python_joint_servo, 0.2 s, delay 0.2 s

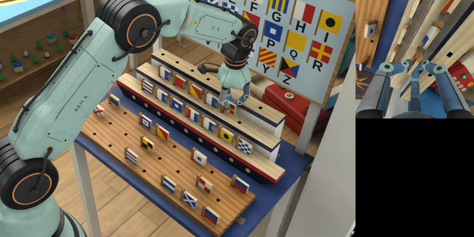R joints 10 33 76 3 58 -12, 569 -105 917, 4 0 -100, 100 0 4, 3, tips 0 -13 146, 5 6 143, -6 6 143. Torso joints 214. Base. Camera -236 -592 1733, 55 47 -69, 67 -74 2
arm.servo_j([0.183, 0.580, 1.332, 0.048, 1.013, -0.209])
arm.gripper.move(0.003)
arm.move_thumb(0.000, -0.013, 0.146)
arm.move_index(0.005, 0.006, 0.143)
arm.move_middle(-0.006, 0.006, 0.143)
torso.move(0.214)
base.move(0.000, 0.000, 0.000)

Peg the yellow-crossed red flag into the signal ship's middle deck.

arm.servo_j([0.182, 0.598, 1.331, 0.048, 0.995, -0.208])
arm.gripper.move(0.005)
arm.move_thumb(0.000, 0.006, 0.135)
arm.move_index(-0.011, -0.007, 0.129)
arm.move_middle(0.010, -0.006, 0.130)
